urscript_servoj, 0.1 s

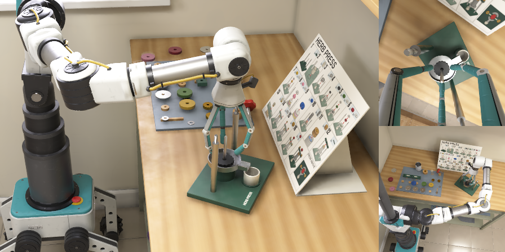R joints 108 75 -90 75 -90 101 -90, 535 -539 103, 0 0 -100, 0 -100 0, 51, tips 0 -32 199, 27 15 199, -28 16 199. Torso joints 269. Base. Camera 272 -1814 1025, 11 83 -55, 99 -12 2
servoj([1.8768, 1.3050, -1.5779, 1.3018, -1.5763, 1.7579, -1.5766])
rq_move(181)
set_thumb([0.000, -0.032, 0.199])
set_index([0.027, 0.015, 0.199])
set_middle([-0.028, 0.016, 0.199])
set_torso([0.269])
set_base([0.000, 0.000, 0.0000])

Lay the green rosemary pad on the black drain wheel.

servoj([1.9694, 1.2595, -1.5310, 1.2424, -1.5962, 1.8965, -1.5921])
rq_move(178)
set_thumb([0.000, -0.032, 0.200])
set_index([0.029, 0.016, 0.199])
set_middle([-0.029, 0.016, 0.199])
set_base([0.000, 0.000, -0.0001])
